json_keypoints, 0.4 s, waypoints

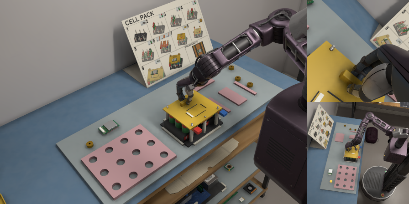R 493 -6 965, -7 1 -100, 99 13 -7, 8, tips 12 27 104, 19 48 105, 6 48 105, -9 36 47, -18 35 42. Base. Camera -198 542 1708, 66 -39 -65, -54 -84 -4
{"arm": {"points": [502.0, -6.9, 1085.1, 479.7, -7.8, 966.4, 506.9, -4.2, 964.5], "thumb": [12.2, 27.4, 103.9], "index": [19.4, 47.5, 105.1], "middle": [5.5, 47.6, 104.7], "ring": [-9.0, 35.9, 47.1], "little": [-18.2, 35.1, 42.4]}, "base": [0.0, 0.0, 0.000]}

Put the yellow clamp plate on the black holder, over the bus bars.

{"arm": {"points": [502.4, -6.1, 1085.1, 477.7, -8.0, 966.6, 508.9, -4.0, 964.3], "thumb": [12.2, 24.1, 104.0], "index": [19.7, 50.6, 105.0], "middle": [5.7, 50.8, 104.8], "ring": [-9.2, 36.1, 47.0], "little": [-17.5, 34.2, 43.1]}, "base": [0.1, -0.4, 0.000]}
